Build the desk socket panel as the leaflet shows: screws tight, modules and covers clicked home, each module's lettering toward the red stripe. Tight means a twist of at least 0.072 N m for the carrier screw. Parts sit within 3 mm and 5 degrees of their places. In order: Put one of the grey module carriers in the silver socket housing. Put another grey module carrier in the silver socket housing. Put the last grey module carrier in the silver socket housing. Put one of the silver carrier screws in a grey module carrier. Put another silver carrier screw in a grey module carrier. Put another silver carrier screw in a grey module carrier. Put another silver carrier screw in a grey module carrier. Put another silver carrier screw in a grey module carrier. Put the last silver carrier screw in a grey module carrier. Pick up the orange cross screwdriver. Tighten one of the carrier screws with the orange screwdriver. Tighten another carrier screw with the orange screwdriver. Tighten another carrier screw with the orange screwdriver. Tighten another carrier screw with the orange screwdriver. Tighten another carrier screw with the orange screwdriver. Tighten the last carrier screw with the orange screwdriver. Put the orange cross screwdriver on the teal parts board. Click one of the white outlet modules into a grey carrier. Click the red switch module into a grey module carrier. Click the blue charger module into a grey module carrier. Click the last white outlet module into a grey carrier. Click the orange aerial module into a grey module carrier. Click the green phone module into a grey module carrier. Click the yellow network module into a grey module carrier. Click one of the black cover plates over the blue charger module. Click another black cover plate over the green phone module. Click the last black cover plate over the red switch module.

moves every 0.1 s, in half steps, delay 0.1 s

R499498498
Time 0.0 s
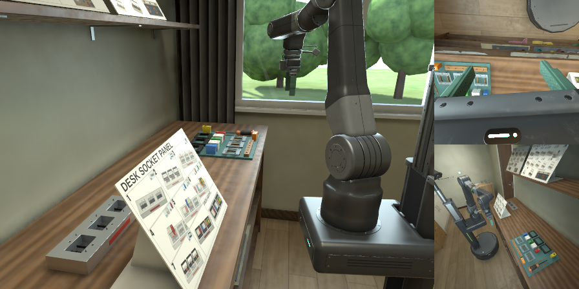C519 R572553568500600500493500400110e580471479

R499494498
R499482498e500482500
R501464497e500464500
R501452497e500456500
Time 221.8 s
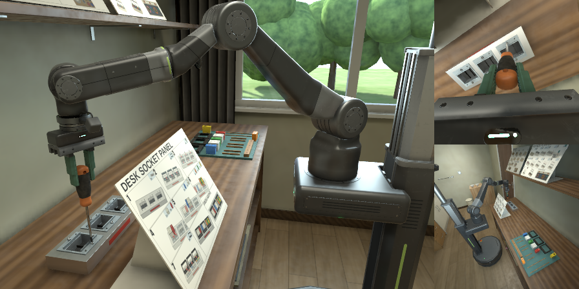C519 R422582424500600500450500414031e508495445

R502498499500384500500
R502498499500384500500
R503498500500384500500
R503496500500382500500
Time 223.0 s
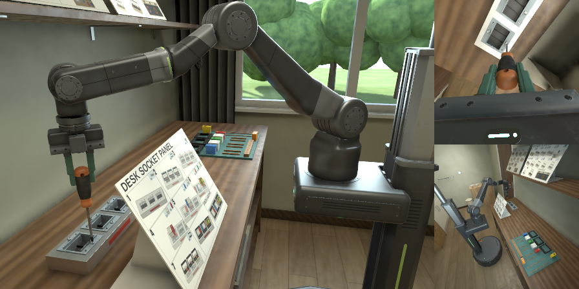C519 R422582423500600500578500563031e508495445

R504504502498432501500
R501508502498484501500
R501506502500546500500
R501504502500594500500
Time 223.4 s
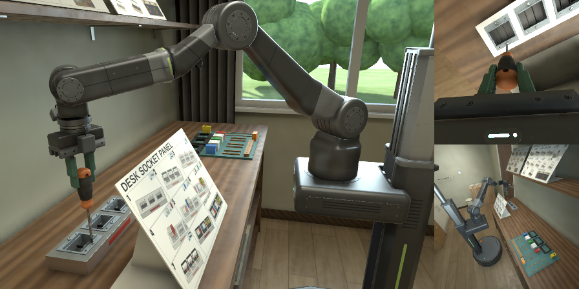C519 R422583423500600500561500579031e508495445

R501502502500614500500
R501502502500618500500
R501502502500618500500
R501502502500618500500
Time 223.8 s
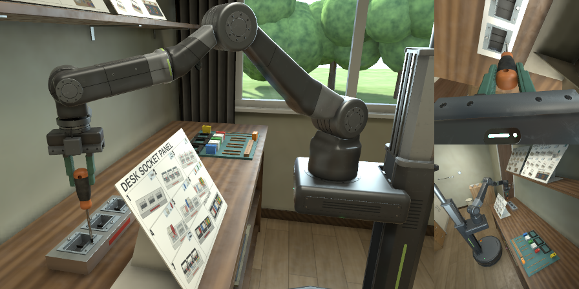C519 R422583423500600500600500507031e508495445

R502502503499618498500
R502502503497618500500
R502502503498618501500
R503502500500618500500
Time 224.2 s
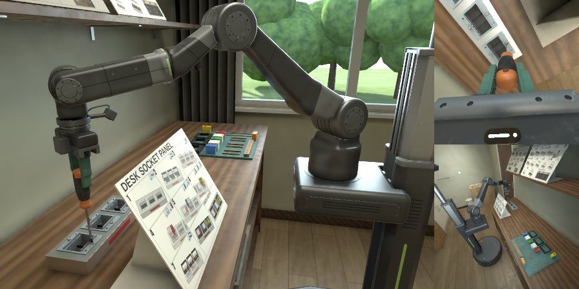C519 R422583424500600500569500427031e508495445

R501502502499620498500
R502502503497620500500
R504502502498618501500
R504502502498618501500
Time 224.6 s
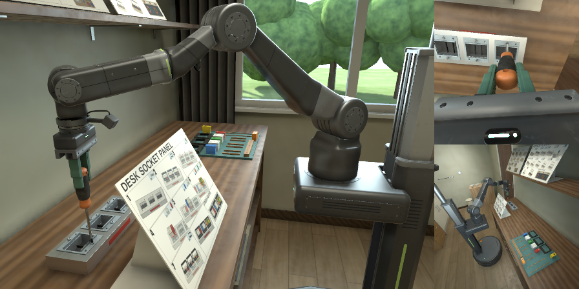C519 R422583424500600500486500401031e508496445

R504502502498618501500
R504502502498618501500
R503502500498618501500
R503502500500618500500
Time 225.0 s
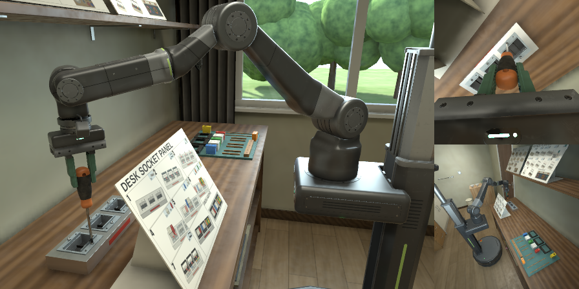C519 R422583424500600500415500448031e508495445

R503502500498618501500
R506502501498618501500
R503500500498618501500
R503500500500610500500
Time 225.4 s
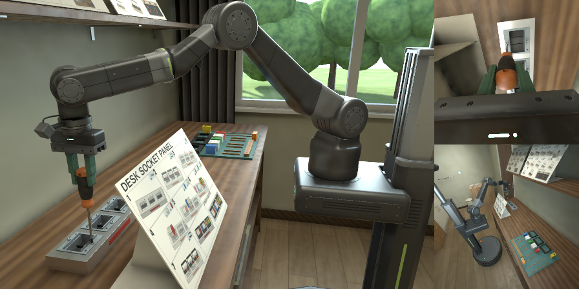C519 R423583424500600500406500533031e508495445

R503500500500570500500
hold
hold
hold
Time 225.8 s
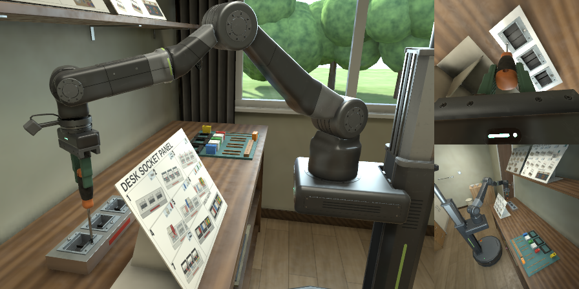C519 R423583424500600500428500569031e508495445

R503494500
R503490500500492500500
R502488503500452500500
R502492503498406501500
R500496503498386501500
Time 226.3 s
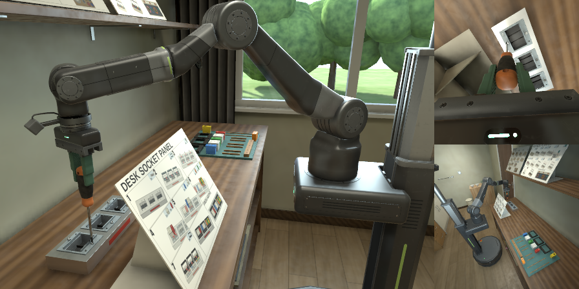C519 R423582424500600500412500548031e508494445

R500498503501384502500
R501498502501384502500
R503498500500384500500
R501498502500384500500
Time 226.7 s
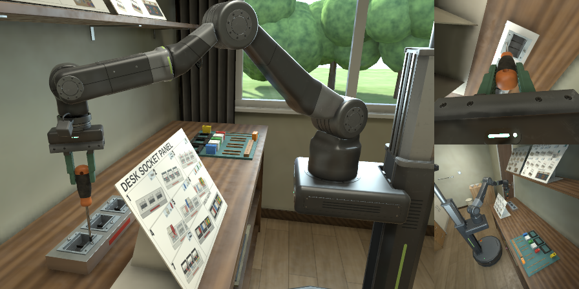C519 R422582424500600500412500453031e508494445

R500498503500384500500
R501496502500384500500
R503496500500382500500
R502498499500382500500
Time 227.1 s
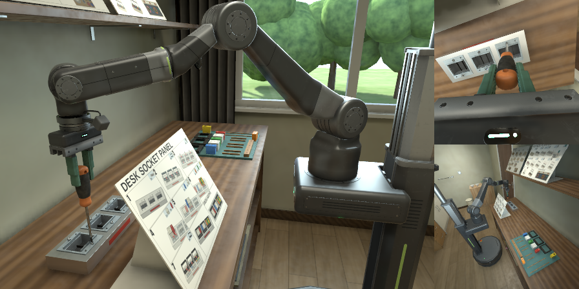C519 R422582424500600500470500405031e508495445

R502498499500384500500
R502498499501384502500
R503496500501382502500
R503496500500382500500
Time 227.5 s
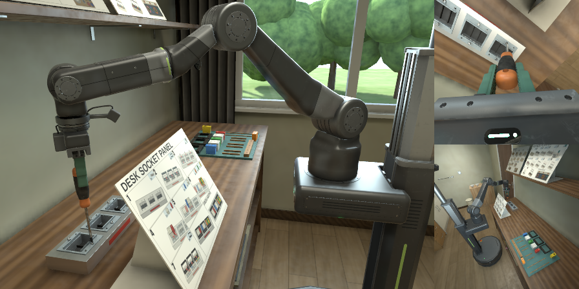C519 R422582423500600500564500423031e508495445

R503496500500384500500
R504498502500384500500
R506498501500384500500
R504498502500384500500
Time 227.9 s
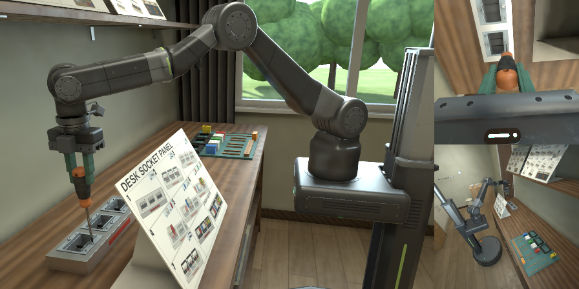C519 R422582423500600500600500490031e508495445

R503496500498384501500
R504496502498382501500
R504498502501390502500
R504504502501432502500
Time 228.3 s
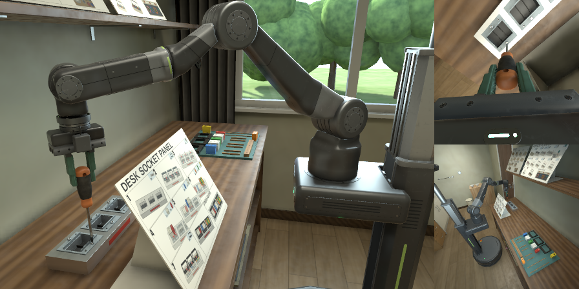C519 R422582423500600500571500571031e508494445

R503510500500484500500
R501508502499538498500
R501502502500578500500
R501502502500596500500
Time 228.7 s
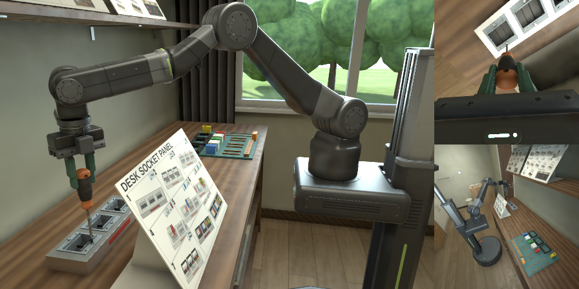C519 R422583423500600500572500570031e508495445

R501502502500600500500
R501502502500600500500
R502502503500598500500
R502502503500598500500
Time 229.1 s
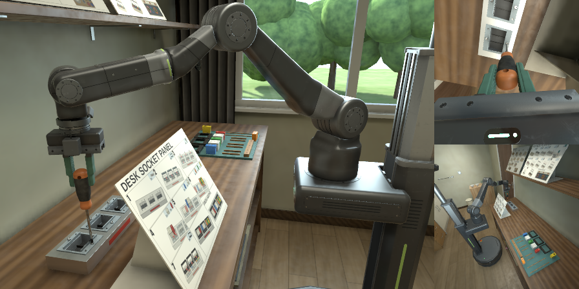C519 R422583423500600500600500503031e508495444

R502502503499600498500
R502500503499600498500
R502500503500600500500
R504500502500600500500
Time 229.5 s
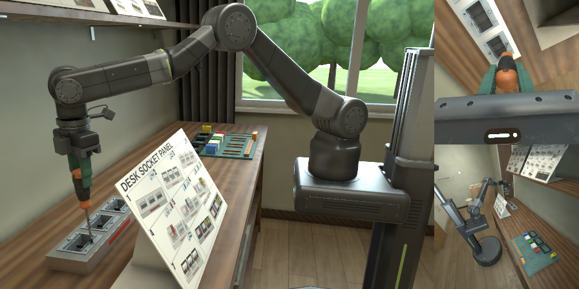C519 R422583424500600500576500435031e508495445

R502500503500592500500
R502500503499558498500
hold
R503500500500504500500
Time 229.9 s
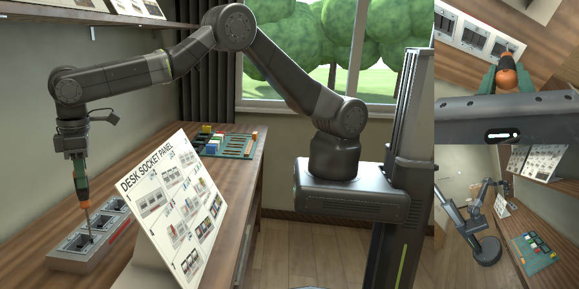C519 R422583424500600500532500405031e508496445

hold
hold
R504500502498534501500
R504500502498568501500
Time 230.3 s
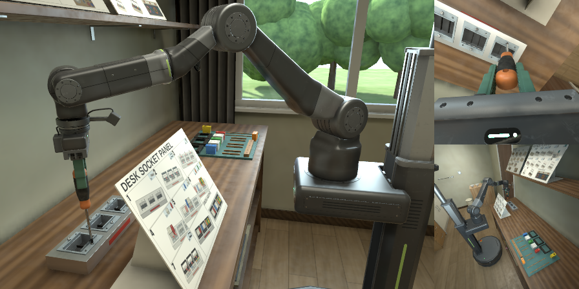C519 R422583424500600500528500404031e508496445

R503500500499580498500
R501500502499574498500
R504500502498546501500
R504500502498518501500
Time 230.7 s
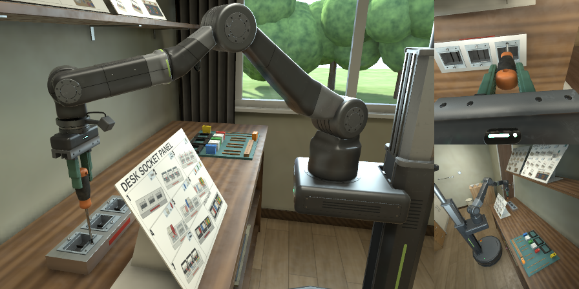C519 R422583424500600500475500403031e508496445

hold
hold
R503500500498532501500
R503502500498566501500
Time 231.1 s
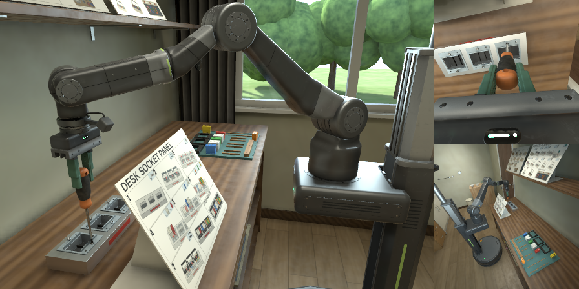C519 R422583424500600500468500405031e508495445

R503502500498580501500
R503502500497576500500
R501502502498548501500
R503502500498518501500
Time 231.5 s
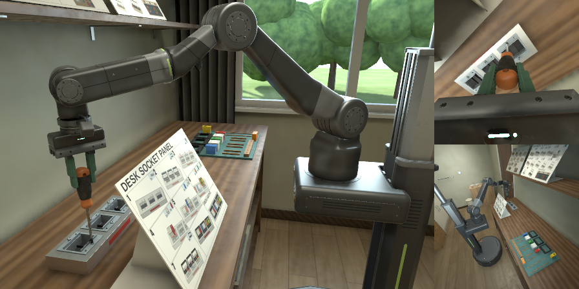C519 R422583424500600500424500435031e508495445

hold
hold
R501502502498542501500
R503502500498574501500
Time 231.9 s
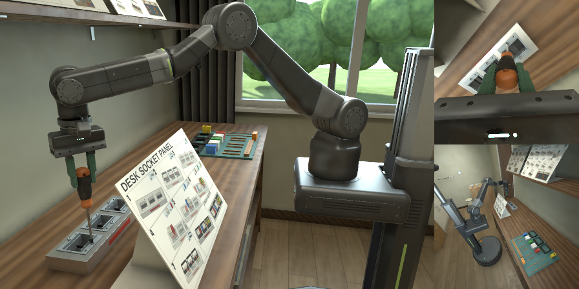C519 R422583424500600500420500440031e508495445

R501502502498554501500
hold
R501502502498506501500
hold
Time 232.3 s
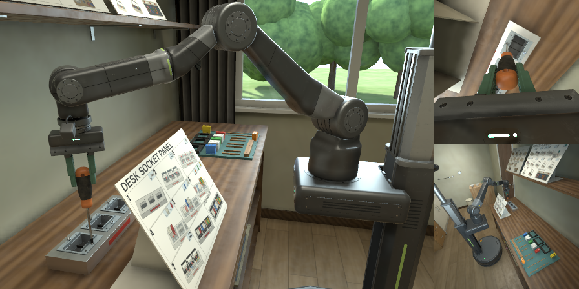C519 R422583424500600500406500467031e508495445

R503500500
R503498500498498501500
R501492502498492501500
R501482502498484501500
R501474502500472500500
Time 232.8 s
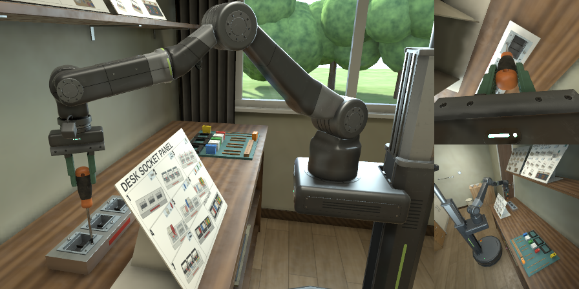C519 R422582424500600500407500463031e508495445

R500480503500442500500
R496492501500412500500
R491498502500398500500
R488498504500394500500
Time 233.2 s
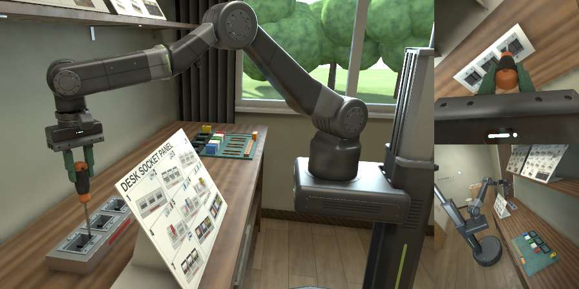C519 R421579424500600500437500422031e508494445

R482496506500394500500
R479498506500396500500
R478498504500396500500
R478496504500394503500
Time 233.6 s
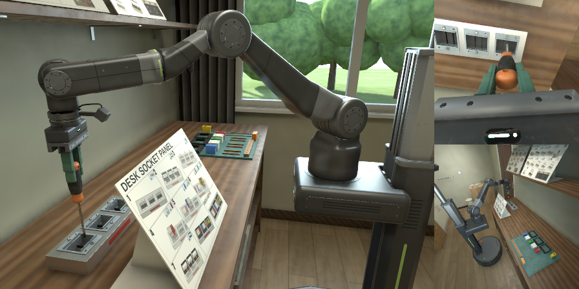C519 R417579425501600500512500401031e505499445

R476498505500394503500
R478498507500394500500
R479498506500394500500
R481496505501396502500
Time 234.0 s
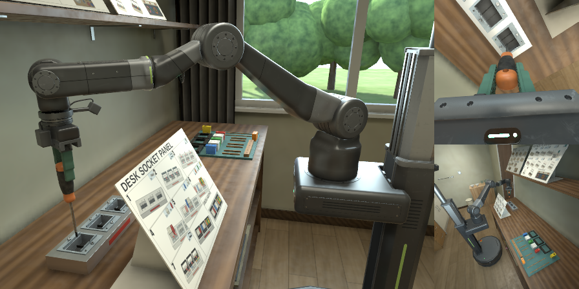C519 R411579426500600500580500440031e501505445

R484496505501396502500
R486498505500394500500
R491498504500394500500
R494498502500394500500
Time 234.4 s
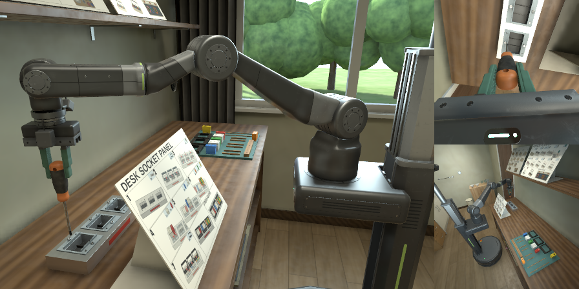C519 R407579426500600500599500516031e498511445

R500498503500394500500
R502498503498402501500
R504496502498440501500
R504496502500480500500
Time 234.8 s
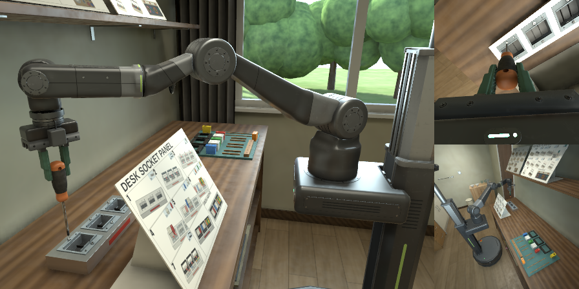C519 R406579427500600500563500578031e497513445

R503498500500496500500
hold
hold
R504496502
hold
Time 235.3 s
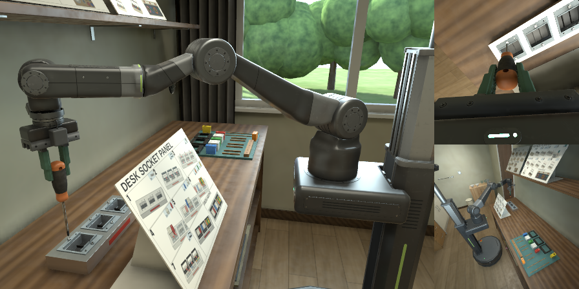C519 R406580426500600500559500580031e497513445

R502500503
R502506503
R502508503
R504508502
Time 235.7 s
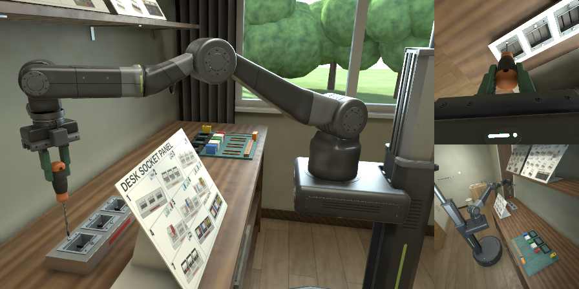C519 R406580427500600500559500580031e497513445

R503506500500526500500
R501504502500574500500
R501502502500606500500
R501502502500614500500
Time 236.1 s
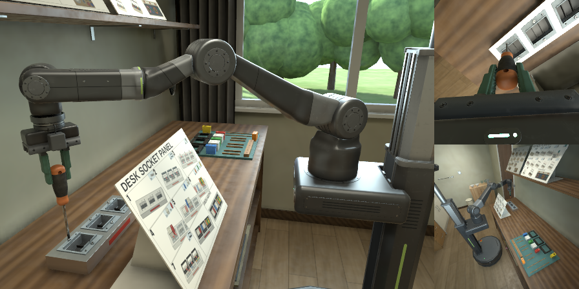C519 R406582427500600500578500562031e497514445

R501502502500616500500
R501502504500618500500
R501502504500616500500
R502500503500616500500
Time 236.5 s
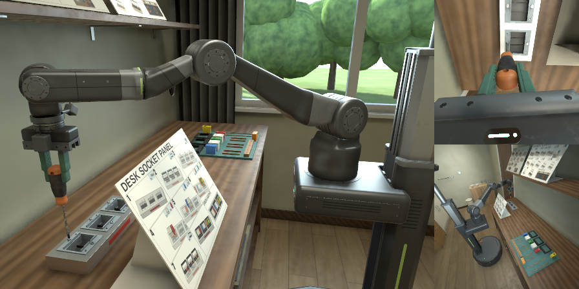C519 R406582427500600500598500479031e497514445

R504500505500618500500
R504500505500618500500
R504500505499616498500
R502500503500616500500
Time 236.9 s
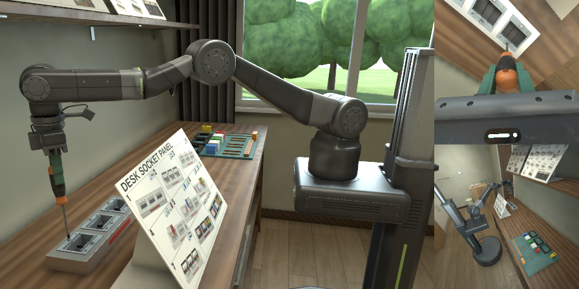C519 R406582427500600500545500411031e497514445

R504500502500616500500
R505500504500616500500
R505500504500618500500
R504500502500618500500
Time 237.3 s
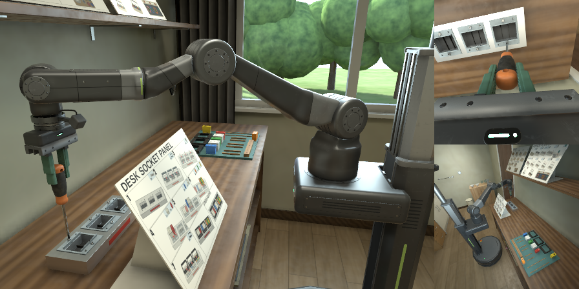C519 R406582427500600500460500408031e497513446

R504500502500616500500
R504500502500616500500
R504500502500618500500
R506500501500618500500
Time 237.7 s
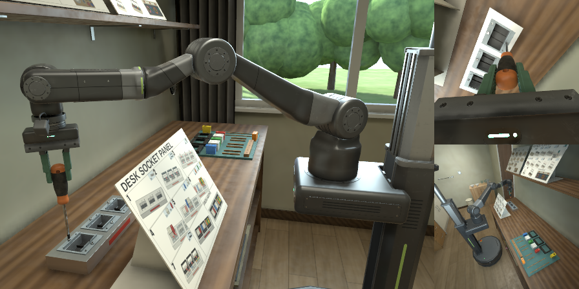C519 R406582427500600500404500473031e497513446

R506500501500616500500
R504500499500616500500
R503500500500590500500
R503498500500544500500
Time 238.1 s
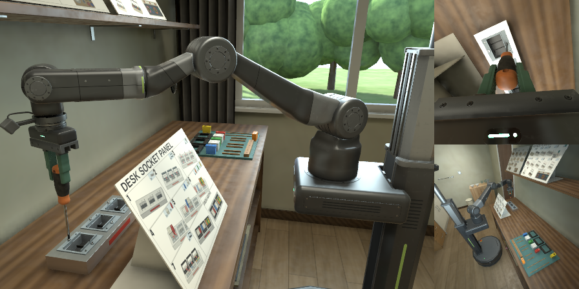C519 R407582427500600500419500558031e497512446

hold
hold
R502494503
R502488503500492500500
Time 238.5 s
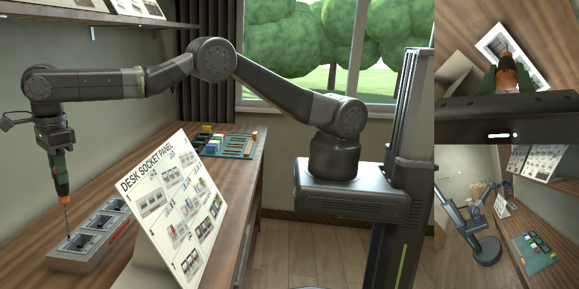C519 R407582427500600500431500573031e497512446

R502488503500450500500
R502494503500406500500
R502498503500388500500
R500498503500384500500
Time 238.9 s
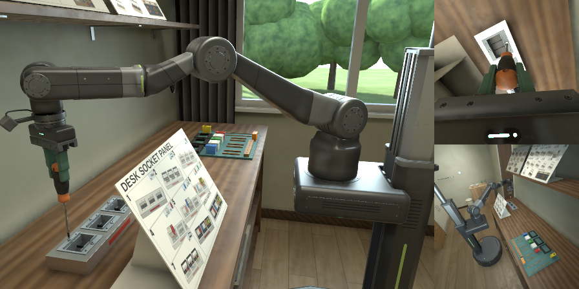C519 R407581427500600500410500543031e497512446

R500496503500384500500
R501496502498384501500
R501496502498384501500
R501496502501384502500
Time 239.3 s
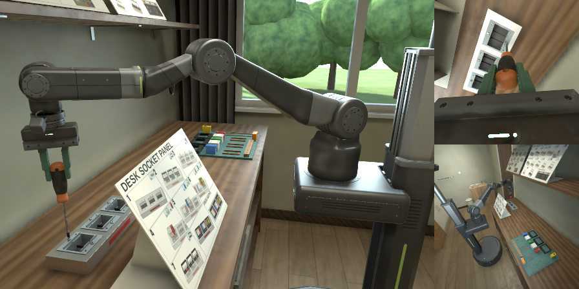C519 R406581427500600500409500458031e497513446

R501498502501382502500
R503498500500382500500
R503496500500384500500
R502498499500384500500
